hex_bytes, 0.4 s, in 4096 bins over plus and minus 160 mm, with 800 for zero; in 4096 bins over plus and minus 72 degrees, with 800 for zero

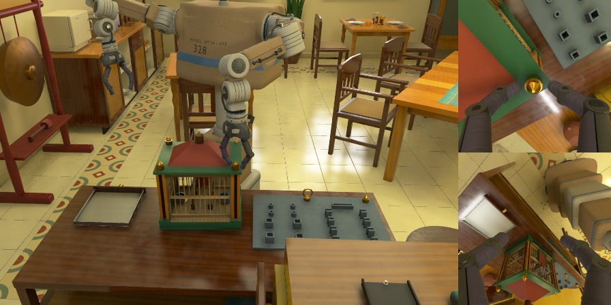R -436 495 1493, 18 97 -17, 69 0 72, 69, tips 0 -43 146, 0 42 147. L 16 599 1066, 0 100 0, 81 0 -58, 34, tips 0 26 146, 0 -25 146. Base. Camera 854, 0 47 88, 100 1 0

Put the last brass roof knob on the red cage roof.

80D7FB80080080080073580080080080080080099D9886887FC7FF783B78800800800800800800800800800
